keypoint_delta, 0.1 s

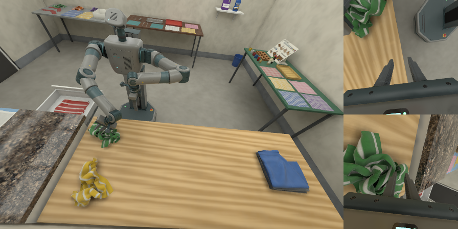R -471 877 519, -66 75 3, -75 -66 3, 25. L -194 761 675, -1 100 0, 8 0 100, 47. Base. Camera 1752, 8 77 63, 99 -11 0

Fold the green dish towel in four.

R497508498498498500498498501 L500500500 B500500500
